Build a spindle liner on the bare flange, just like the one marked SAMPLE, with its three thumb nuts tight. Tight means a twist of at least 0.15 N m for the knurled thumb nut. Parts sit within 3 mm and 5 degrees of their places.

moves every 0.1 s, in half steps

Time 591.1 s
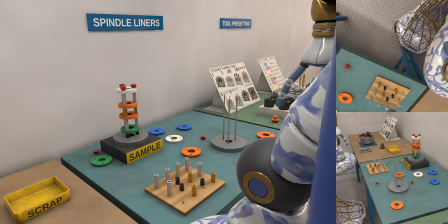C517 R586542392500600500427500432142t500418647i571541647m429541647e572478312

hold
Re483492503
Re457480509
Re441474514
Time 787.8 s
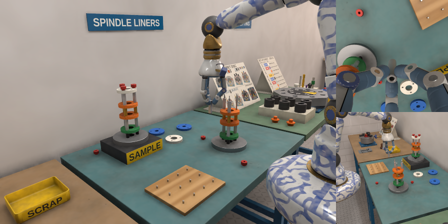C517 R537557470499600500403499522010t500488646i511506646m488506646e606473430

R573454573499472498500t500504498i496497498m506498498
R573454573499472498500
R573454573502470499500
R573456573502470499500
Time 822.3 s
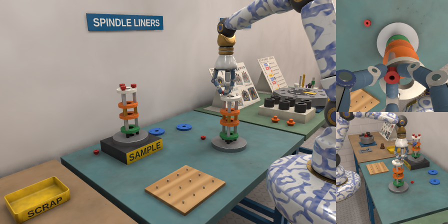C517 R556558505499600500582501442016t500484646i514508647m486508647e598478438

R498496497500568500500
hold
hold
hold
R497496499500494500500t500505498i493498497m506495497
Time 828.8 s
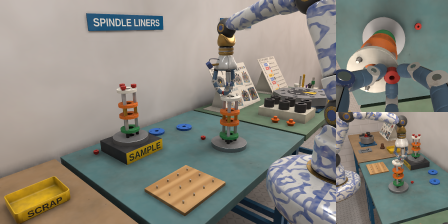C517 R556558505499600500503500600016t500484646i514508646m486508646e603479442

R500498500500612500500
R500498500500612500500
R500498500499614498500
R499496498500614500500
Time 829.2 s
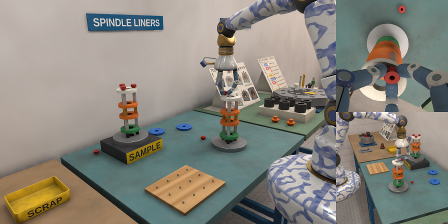C517 R556558505500600500575501566016t500484646i514508646m486508646e601478440

R500496500500612500500
R500498500500612500500
R500498500499614498500
R499496498499614498500
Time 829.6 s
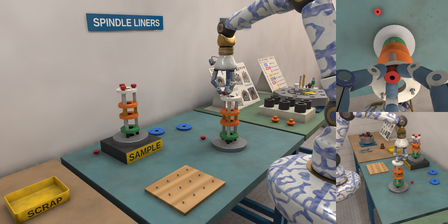C517 R556558505499600499599501490016t500484646i514508646m486508646e598478439

R500498500501612497500e494500494
R500496500502604499500
R500496500500568500500
R500498500500528500500
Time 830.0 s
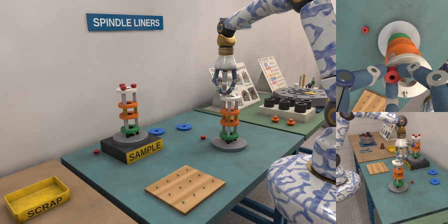C517 R556558505499600500570500429016t500484646i514508646m486508646e597478438

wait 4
R500496500
R500494500
hold
hold
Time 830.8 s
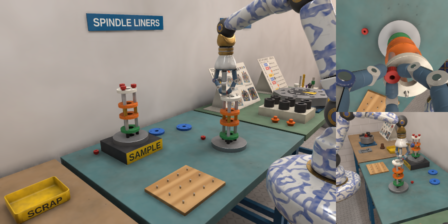C517 R556558505500600500569500427016t500484646i514508646m486508646e597478437

R500496500500494500500t500504498i494497497m506496497
R500496500500484500500t500499500i500499500m501500500
R500496500500448500500i501500500m499500500
R502496499500412500500t500498500i501500500m499501500
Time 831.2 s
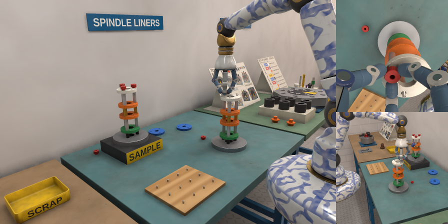C517 R555558505500600500580500440019t500483646i515509647m485508647e597478438

R502498499500392500500t500498500i502501499m499501499
R500500500501388502500t500497500i502501499m498502499
R500500500501388502500i502501500
R500500500500388500500t500498500i502501500m498502500
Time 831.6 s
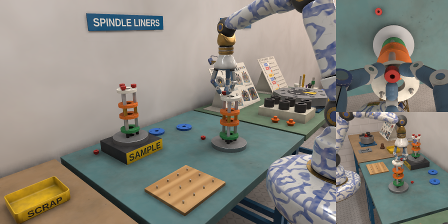C517 R556558505499600500599501515024t500480646i517510646m483510646e599478439

R500500500500388500500i502501500e516502512
R500500500500388500500t500499500
R502500499500388500500m499500500
R500500500500388500500
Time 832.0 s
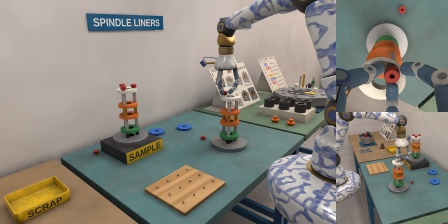C517 R556558505500600500557500582027t500479646i519511646m482511646e602478440

R500500500500386500500
R500500500498388501500
R500500500498388501500
R500500500500388500500e517504513
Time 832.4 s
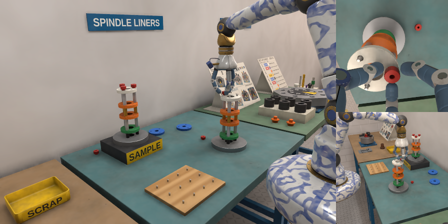C517 R556558505500600500480500598027t500479646i519511646m481511646e604478442

R500498500500388500500
R500498500500388500500
R500500500501388502500
R500500500501388502500
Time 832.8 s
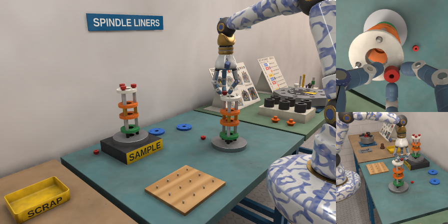C517 R555558505499600500415500552027t500479646i519511646m481511646e608479444

R500500500500388500500e519508517
R500500500500388500500
R501500502500388500500
R502500499500388500500
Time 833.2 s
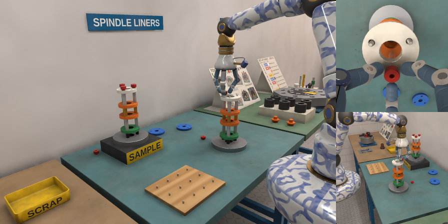C517 R556558505499600500403499474027t500479646i519511646m481511646e611481448

R500500500500388500500
R500500500500388500500e523514519
R500500500500388500500
R500500500501388502500
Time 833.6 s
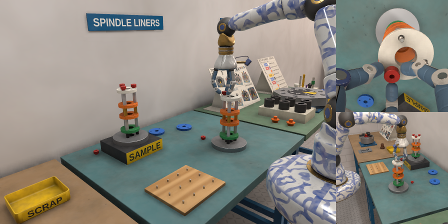C517 R556558505500600500453500412027t500478646i519511646m481511646e616483452

R500498500501388502500
R502500499500388500500
R500500500500388500500e523524528
R500500500500396500500
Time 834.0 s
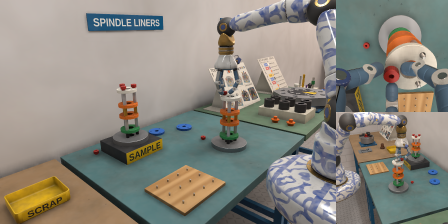C517 R555558505500600500532500405027t500478646i519511646m481511646e620487456

R501500502500434500500
R500500500500474500500
hold
hold
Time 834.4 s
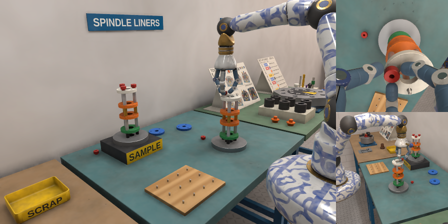C517 R556558505500600500558500419027t500478646i519511646m481511646e622489458

hold
hold
R500500500
R500502500
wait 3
R500500500t500504500i497498500m503498500
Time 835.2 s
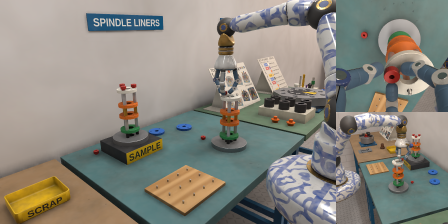C517 R556558505500600500558500419027t500478646i519511646m481511646e622489458

R500502500
Rt500504500i497498500
R500500500500508500500t500504500i497498500m504498500
R500500500500546500500t500499500i497498500
